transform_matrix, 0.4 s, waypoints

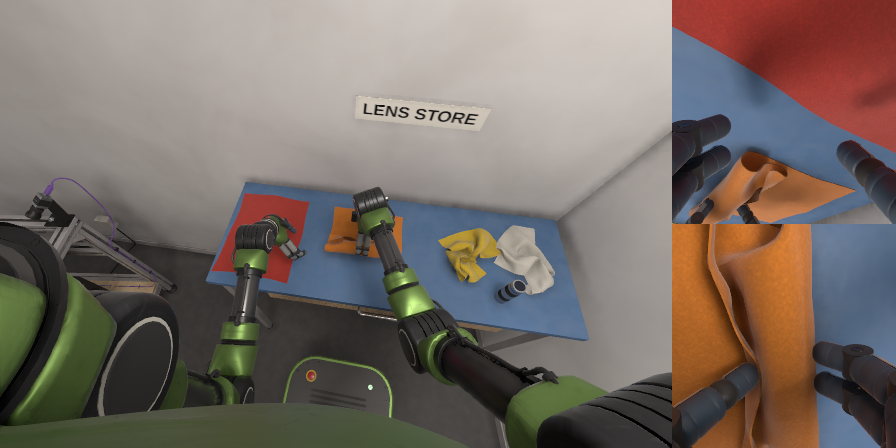R 527 -3 874, -31 0 -95, -95 -1 31, 35, tips 0 -25 144, 12 27 146, -12 27 146. L 494 209 896, 21 -38 -90, 88 48 0, 72, tips 0 45 146, 12 -44 147, -12 -44 146. Base. Camera 100 12 1710, 51 9 -86, 17 -99 0
right matrix: 0.010 -0.950 -0.314 0.527 -1.000 -0.009 -0.004 -0.003 0.001 0.314 -0.950 0.874; gripper: 0.035; thumb: 0.000 -0.025 0.144; index: 0.012 0.027 0.146; middle: -0.012 0.027 0.146
left matrix: -0.434 0.877 0.206 0.494 0.789 0.480 -0.382 0.209 -0.435 -0.003 -0.901 0.896; gripper: 0.072; thumb: 0.000 0.045 0.146; index: 0.012 -0.044 0.147; middle: -0.012 -0.044 0.146
base: 0.000 0.000 0.000

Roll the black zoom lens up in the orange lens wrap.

right matrix: 0.010 -0.813 -0.583 0.534 -1.000 -0.007 -0.006 -0.004 0.001 0.583 -0.813 0.873; gripper: 0.020; thumb: 0.000 -0.016 0.142; index: 0.012 0.020 0.144; middle: -0.012 0.020 0.144
left matrix: -0.434 0.877 0.206 0.494 0.789 0.480 -0.383 0.209 -0.435 -0.003 -0.901 0.896; thumb: 0.000 0.046 0.146
